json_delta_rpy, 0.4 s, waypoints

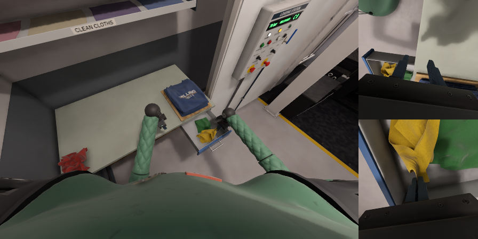R 595 -336 757, -5 8 -100, 85 53 0, 3. L 547 109 907, 10 -19 -98, 89 45 0, 45. Base. Head 0 58. Camera 127 -4 1665, 53 0 -85, 0 -100 0

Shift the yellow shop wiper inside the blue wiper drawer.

{"right": {"position": {"x": 0.0, "y": 0.3, "z": 0.0}, "grip": 0.00}, "left": {"position": {"x": 23.0, "y": -152.4, "z": 8.0}, "rotation": {"roll": -2.6, "pitch": -1.4, "yaw": -0.9}}, "head": {"pan": -0.1, "tilt": -0.1}}
